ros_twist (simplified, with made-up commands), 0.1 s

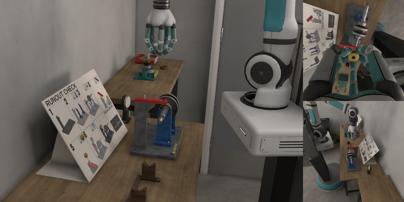R 364 -266 382, 0 -2 -100, -56 83 -1, 23, tips 0 -18 146, 18 -5 146, 12 16 146, -12 16 146, -19 -5 147. Base. Camera 515 1033 657, -9 -94 -34, -100 9 3

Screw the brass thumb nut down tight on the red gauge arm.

twist: {linear: {x: 0.092, y: 0.104, z: -0.182}, angular: {x: 0.01, y: 0.01, z: 0.31}}
gripper: {position: 0.009}
thumb: {thumb_x: 0.000, thumb_y: 0.000, thumb_z: 0.000}
index: {index_x: 0.000, index_y: 0.000, index_z: 0.000}
middle: {middle_x: 0.000, middle_y: 0.000, middle_z: 0.000}
ring: {ring_x: 0.000, ring_y: 0.000, ring_z: 0.000}
little: {little_x: 0.000, little_y: 0.000, little_z: 0.000}
cmd_vel: {linear: {x: 0.000, y: 0.000}, angular: {z: 0.00}}
